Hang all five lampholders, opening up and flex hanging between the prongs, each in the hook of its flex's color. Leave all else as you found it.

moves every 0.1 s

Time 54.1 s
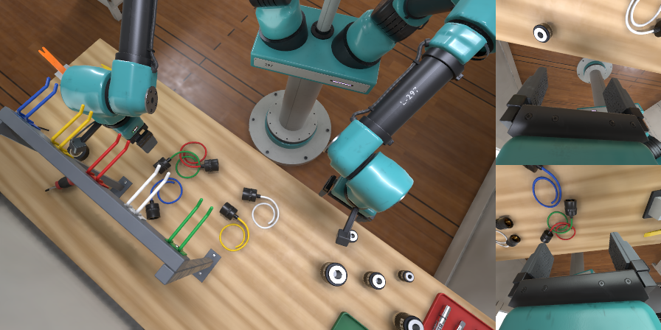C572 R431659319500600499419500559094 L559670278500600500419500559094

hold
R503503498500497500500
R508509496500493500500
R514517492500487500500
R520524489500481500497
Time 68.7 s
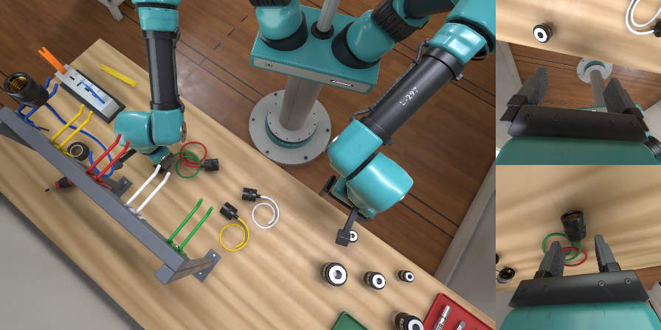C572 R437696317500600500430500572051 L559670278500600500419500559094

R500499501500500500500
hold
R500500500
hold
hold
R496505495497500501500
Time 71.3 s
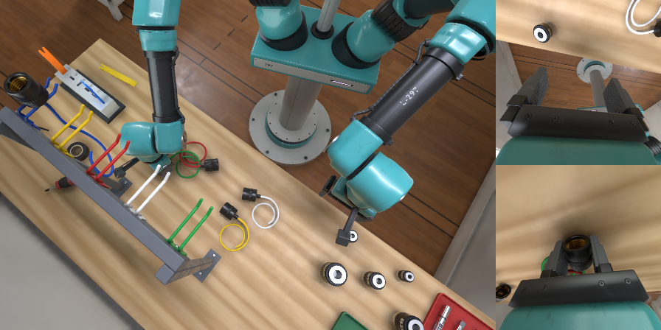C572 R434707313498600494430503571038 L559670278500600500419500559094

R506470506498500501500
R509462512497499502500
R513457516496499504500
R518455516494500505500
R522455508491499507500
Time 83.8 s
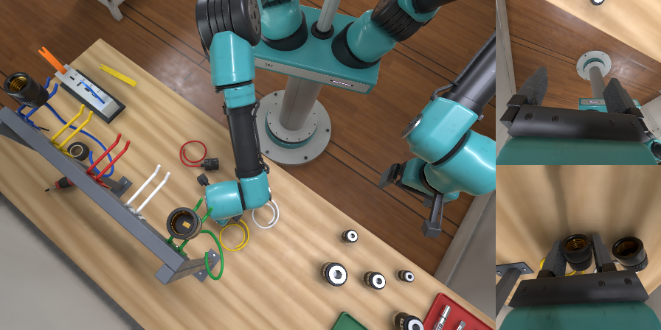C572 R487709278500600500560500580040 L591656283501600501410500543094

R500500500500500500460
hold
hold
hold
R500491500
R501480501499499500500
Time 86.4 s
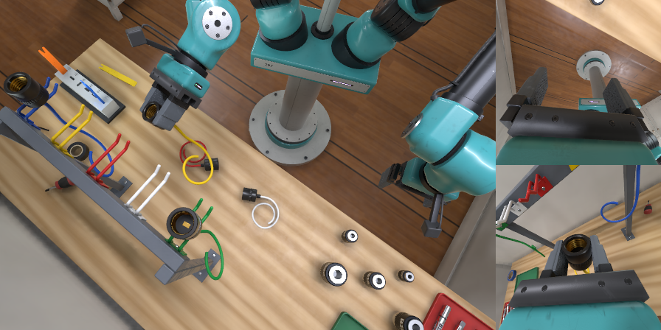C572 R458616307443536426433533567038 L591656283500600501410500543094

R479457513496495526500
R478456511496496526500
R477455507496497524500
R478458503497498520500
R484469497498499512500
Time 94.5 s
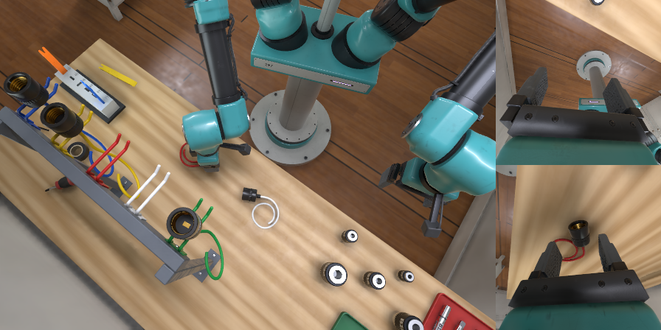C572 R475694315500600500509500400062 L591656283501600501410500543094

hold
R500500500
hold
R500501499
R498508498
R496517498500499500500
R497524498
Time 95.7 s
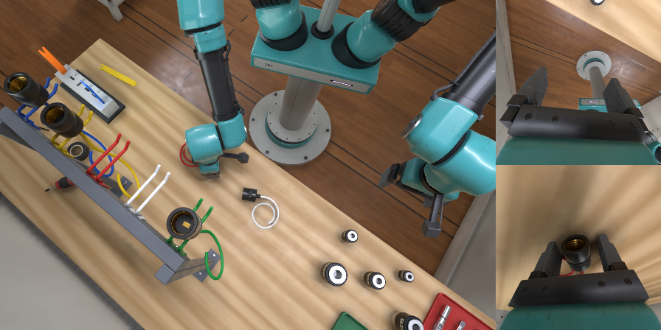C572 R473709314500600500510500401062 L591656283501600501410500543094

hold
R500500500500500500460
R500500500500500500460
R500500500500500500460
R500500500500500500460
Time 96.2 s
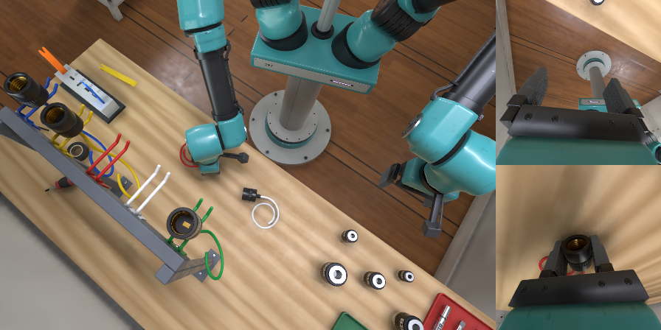C572 R473709314500600500510500401039 L591656283501600501410500543094

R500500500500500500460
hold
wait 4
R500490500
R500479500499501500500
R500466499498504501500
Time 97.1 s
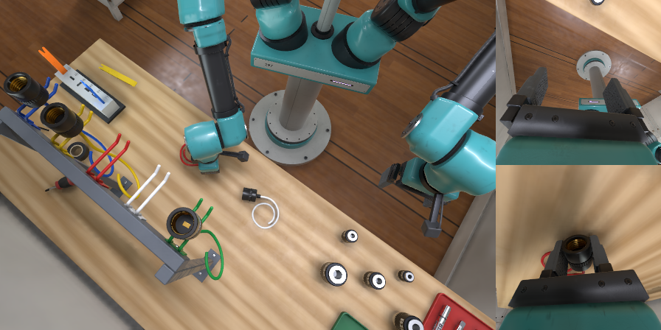C572 R473704314500600499510499400039 L591656283501600501410500543094

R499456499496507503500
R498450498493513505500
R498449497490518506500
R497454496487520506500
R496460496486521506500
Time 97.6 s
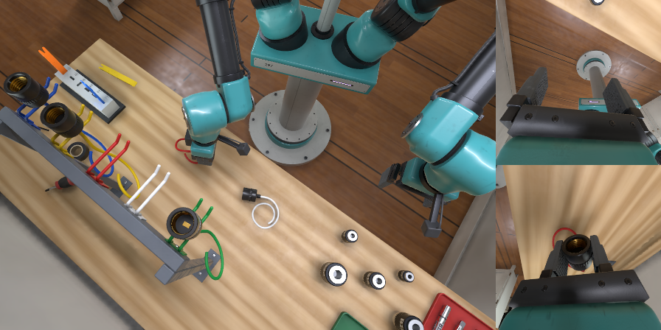C572 R473681313491599487487486402039 L591656283501600501410500543094

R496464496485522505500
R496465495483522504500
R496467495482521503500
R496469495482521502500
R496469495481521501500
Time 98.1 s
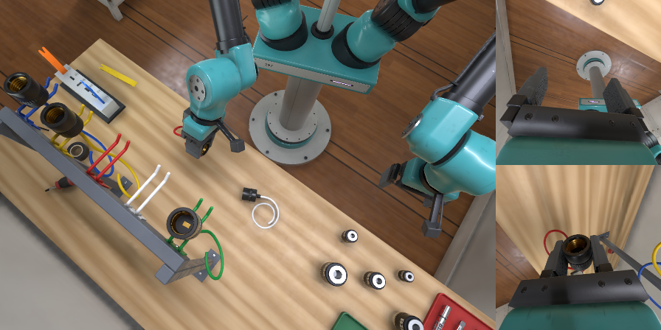C572 R470659310472589463449454427039 L591656283501600501410500543094

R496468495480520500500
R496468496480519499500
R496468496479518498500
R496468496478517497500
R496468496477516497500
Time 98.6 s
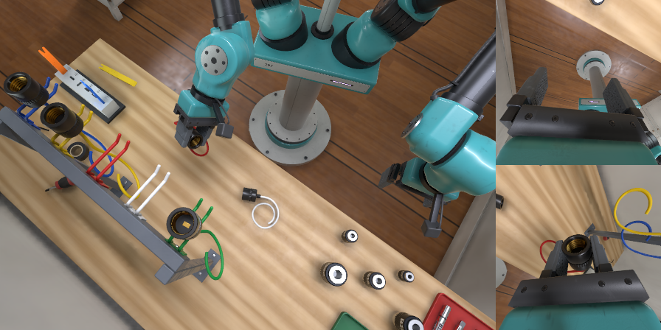C572 R468641308457571444429435472039 L591656283501600501410500543094

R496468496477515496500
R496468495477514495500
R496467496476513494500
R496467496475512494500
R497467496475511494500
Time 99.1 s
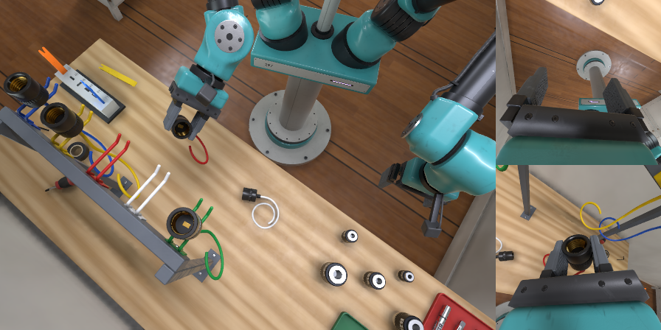C572 R466623306446547430422442521039 L591656283501600501410500543094

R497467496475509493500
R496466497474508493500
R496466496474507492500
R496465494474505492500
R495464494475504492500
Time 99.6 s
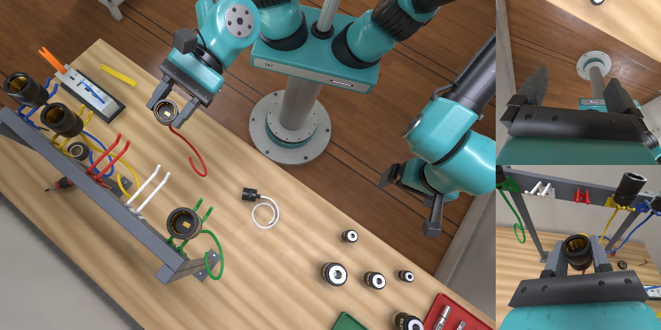C572 R465606304441522422420469552039 L591656283501600501410500543094

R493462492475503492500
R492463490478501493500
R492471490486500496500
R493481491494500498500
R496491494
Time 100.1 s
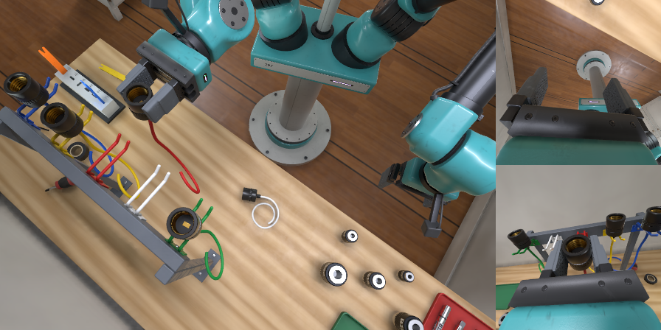C572 R460588299439500420420500561039 L591656283501600501410500543094

hold
R500499500
hold
hold
hold
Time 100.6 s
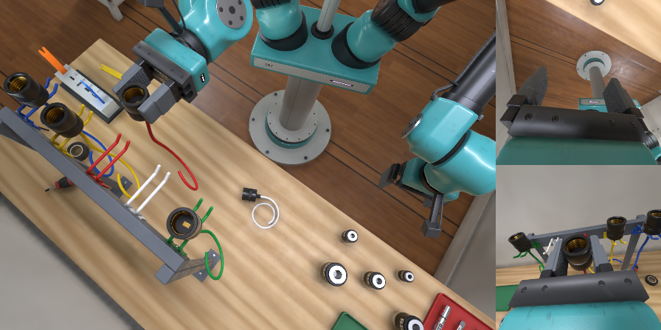C572 R460587298439500420420500561039 L591656283501600501410500543094

hold
hold
hold
hold
hold
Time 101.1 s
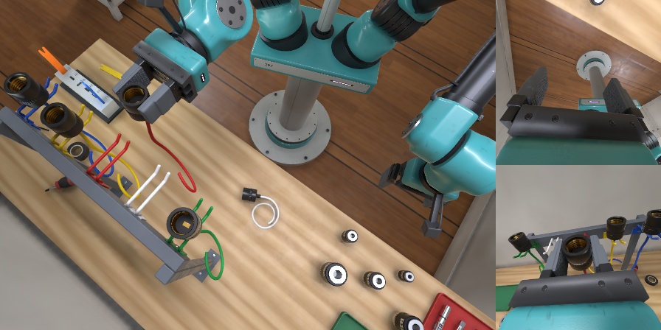C572 R460587298439500420420500561039 L591656283501600501410500543094

hold
hold
hold
hold
hold
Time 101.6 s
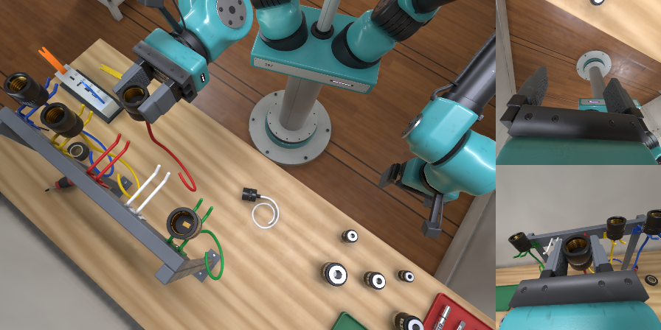C572 R460587298439500420420500561039 L591656283501600501410500543094

hold
R495500494501500499500
R490500487502500498500
R487500483503500497500
R485499482503500498500
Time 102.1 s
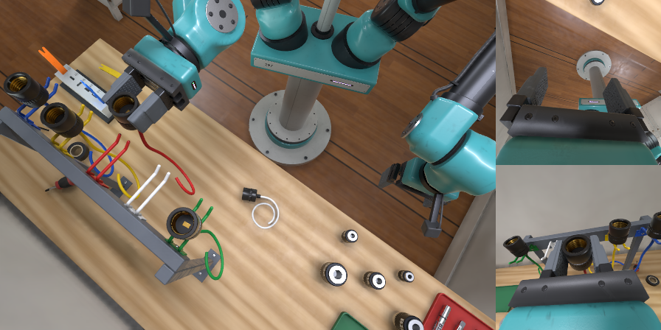C572 R457587293440504420420500560039 L591656283501600501410500543094

R484500480502500499500
R484500480
R486501481
R487501484
R491504489
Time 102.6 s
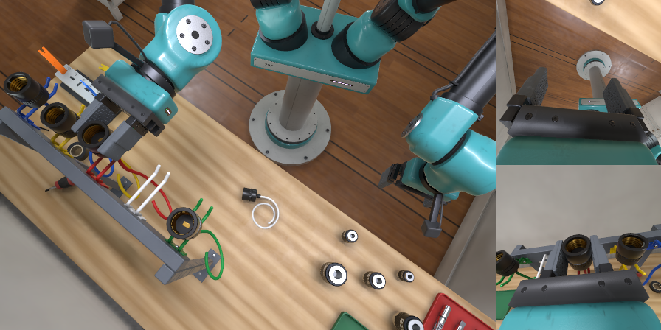C572 R448587283440506421420500560039 L591656283501600501410500543094

R495507494
R498509497
R499510499
R500510500
R500508500
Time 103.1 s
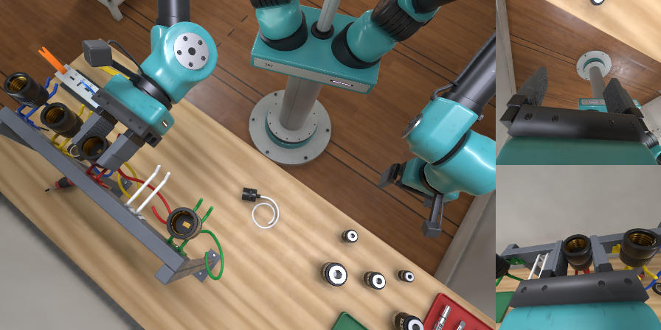C572 R447592281440506421420500560039 L591656283501600501410500543094

hold
hold
R500502500500500499523
hold
hold
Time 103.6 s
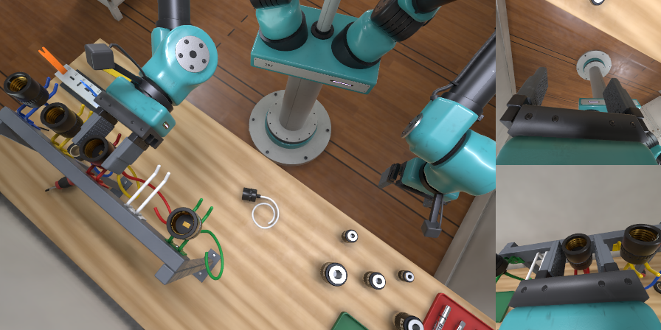C572 R447593281440507421420501561053 L591656283501600501410500543094

hold
hold
hold
hold
hold
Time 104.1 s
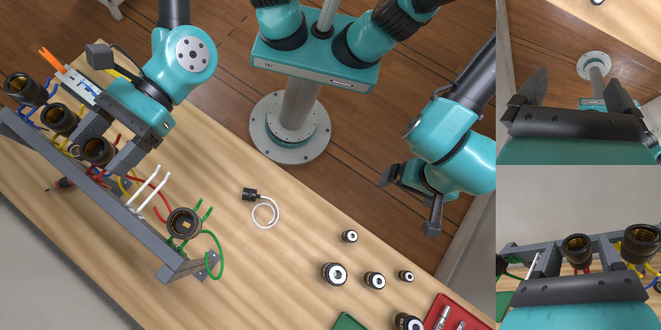C572 R447593281440507421420501560062 L591656283501600501410500543094

hold
hold
hold
hold
R506499507
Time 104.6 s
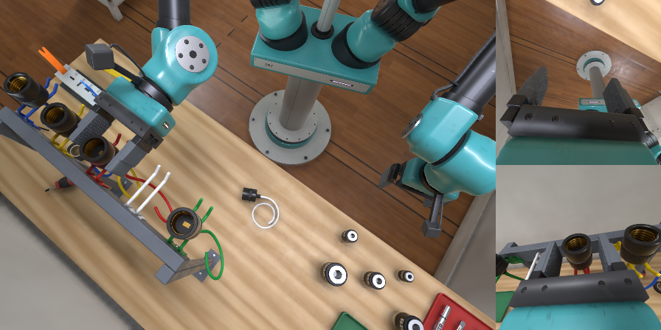C572 R447593281440507421420501561062 L591656283501600501410500543094

R513499517
R521498528
R527501534501500500500
R532509535502501495500
R533522529504501488500
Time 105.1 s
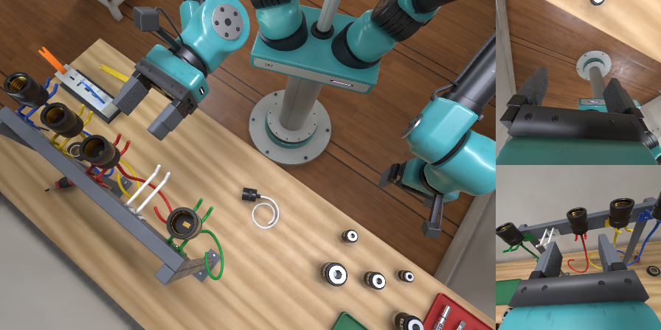C572 R461596298440511421421504561062 L591656283500600501410500543094

R530537515506502482500
R524549502507504477500
R521555495508505474500
R520554494509506474500
R521555493510508474500
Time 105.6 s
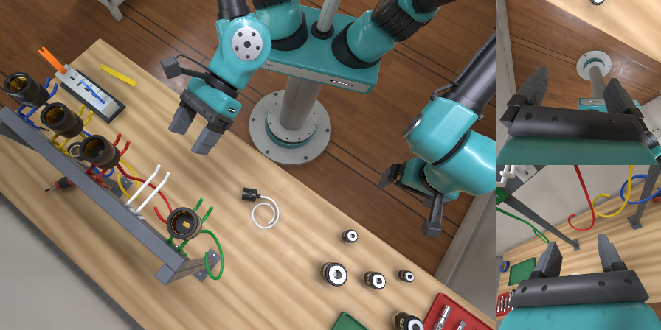C572 R474623298447548430434528570062 L591656283501600501410500543094

R521554494510509475500
R521554494510510476500
R521553494511511477500
R521552495511512478500
R520552495512513479500
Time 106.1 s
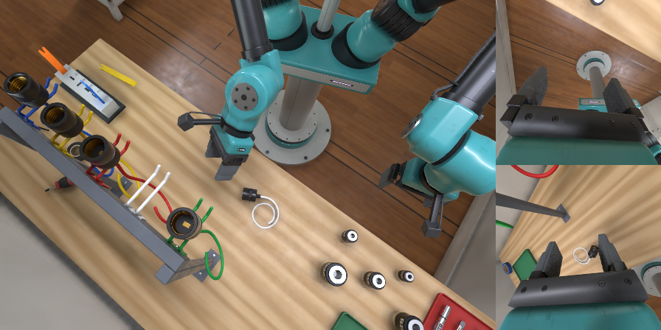C572 R485652295464581453465535587062 L591656283501600501410500543094

R521553495513513479500
R522552496513514480500
R521551496514515482500
R521551496515515483500
R521549496515515484500
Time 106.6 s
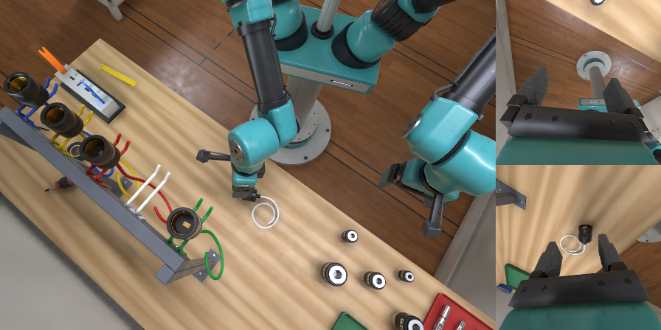C572 R497681292487598484500516599062 L591656283501600501410500543094

R519543496514514486500
R514533497511511490500
R509521499507507494500
R505511499504504497500
hold
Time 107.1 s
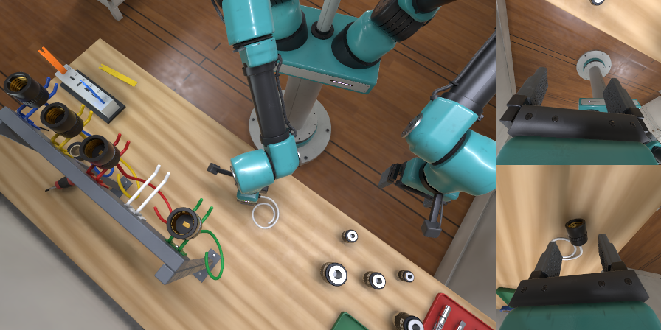C572 R502694291500600500517500599062 L591656283501600501410500543094

hold
hold
R500508499500499500500
R500517499
R499524499
R499526499
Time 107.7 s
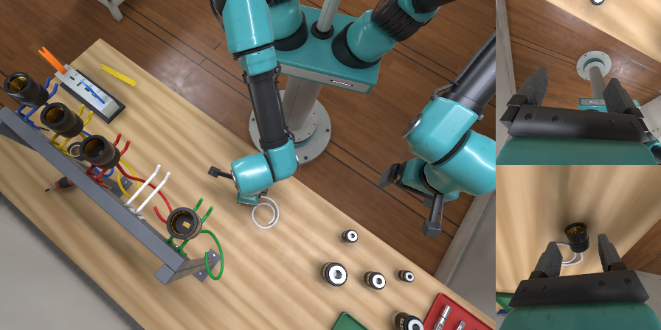C572 R502701290500600500516500599062 L591656283501600501410500543094

R500524500
R500518500
R500510500
hold
hold
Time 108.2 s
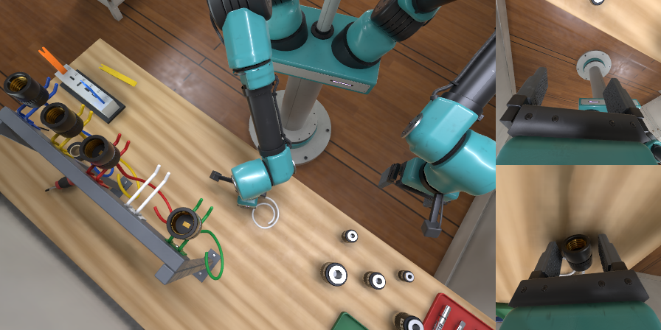C572 R502709290500600500516500599062 L591656283501600501410500543094

R500499500500500500460
R500499500500500500460
R500500500500500500460
R500500500500500500460
R500500500500500500460
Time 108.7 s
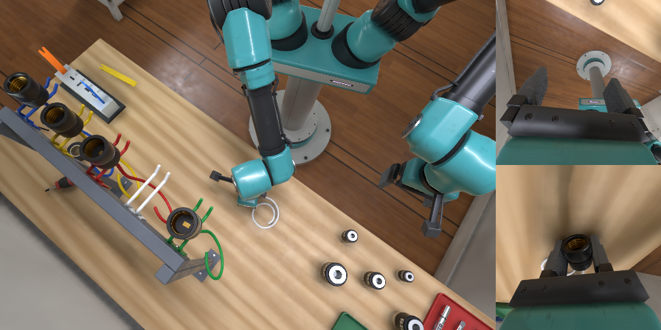C572 R502709290500600500516500599039 L591656283501600501410500543094

R500500500500500500490
R500500500500500500490
R500500500500500500490
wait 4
R500491500
R500481500
R500469499498498501500
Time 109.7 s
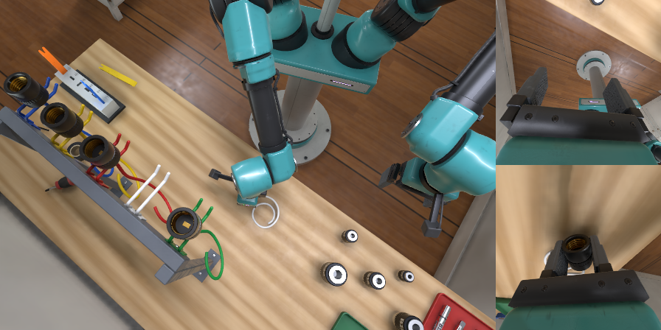C572 R502704290500600500516500599038 L591656283501600501410500543094

R499459499497497502500
R498452499494495505500
R496449499492492508500
R493448499489489511500
R490450499487487513500
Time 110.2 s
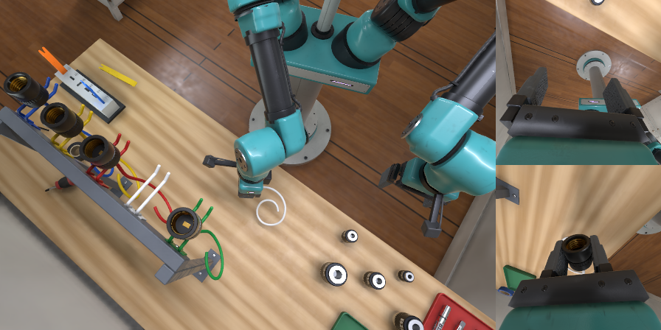C572 R500676290486598483499517599038 L591656283501600501410500543094

R490451499486486515500
R488453499486486517500
R488456499486487518500
R488456499487487519500
R488456500488488519500
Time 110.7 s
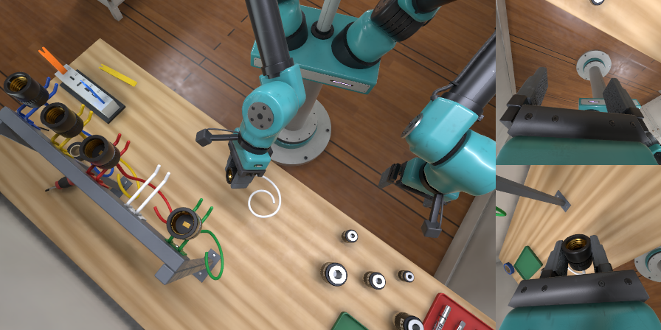C572 R493650289464581453466535587038 L591656283501600501410500543094

R488455500488489520500
R488455500489489521500
R489455500490490522500
R488454500490491523500
R489455500490492523500
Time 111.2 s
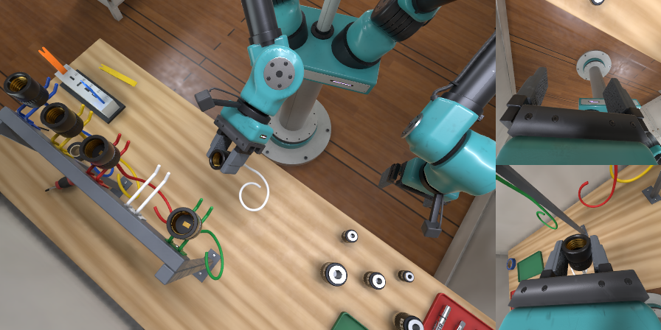C572 R487625290447550431436530571038 L591656283501600501410500543094

R488454500491493524500
R488454500491494524500
R488452499491495524500
R488451498492497524500
R486453496493498521500
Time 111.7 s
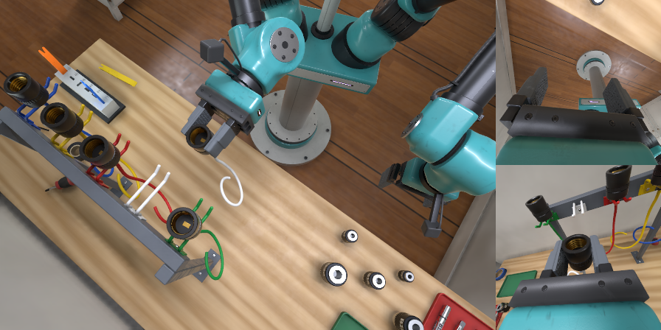C572 R481599289440512421421508561038 L591656283501600501410500543094

R486457493494499518500
R488469491496500511500
R492482491498500504500
R496492495
hold
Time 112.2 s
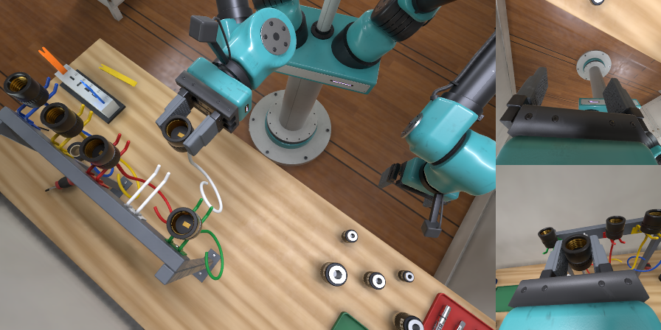C572 R476587286439500421421500561038 L591656283501600501410500543094

hold
hold
hold
hold
hold
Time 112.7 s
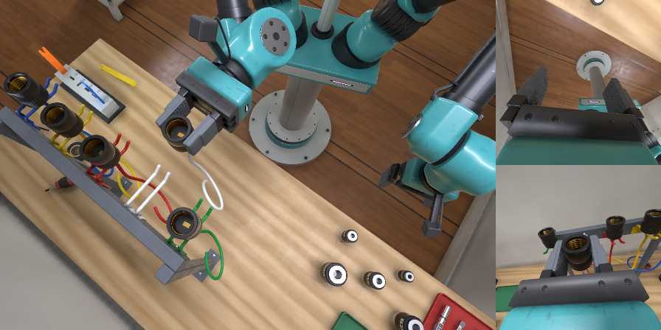C572 R476587286439500421421500561038 L591656283501600501410500543094

hold
hold
hold
hold
hold
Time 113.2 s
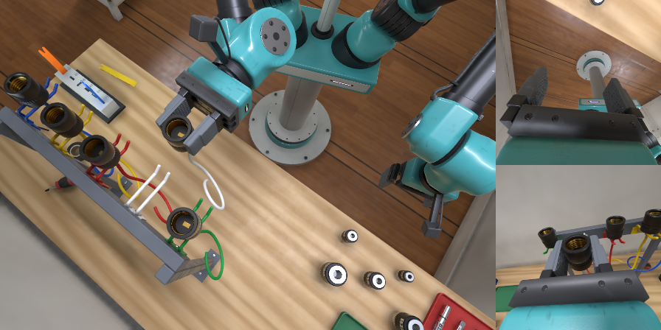C572 R476587286439500421421500561038 L591656283501600501410500543094

hold
hold
R495499493
R490499487
R487500483500499500500
R486499482
